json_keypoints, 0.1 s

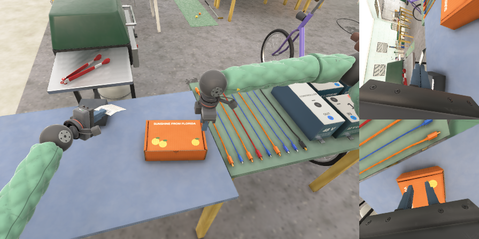R 714 -161 142, 3 -2 -100, -85 52 -3, 30. L 956 153 167, 51 -79 -35, -19 29 -94, 0. Base. Camera 351 241 759, 53 -41 -75, -57 -82 5
{"right": {"points": [711.1, -159.2, 262.0, 735.5, -174.1, 142.8, 692.9, -148.1, 141.3]}, "left": {"points": [895.1, 247.5, 208.5, 954.3, 155.8, 157.6, 958.2, 150.0, 176.4]}, "base": [0.0, 0.0, 0.000]}

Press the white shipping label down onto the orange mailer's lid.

{"right": {"points": [711.2, -159.2, 261.9, 735.5, -174.1, 142.7, 692.9, -148.1, 141.2]}, "left": {"points": [888.0, 226.8, 207.0, 930.7, 126.1, 156.7, 933.4, 119.8, 175.5]}, "base": [0.0, 0.1, 0.000]}
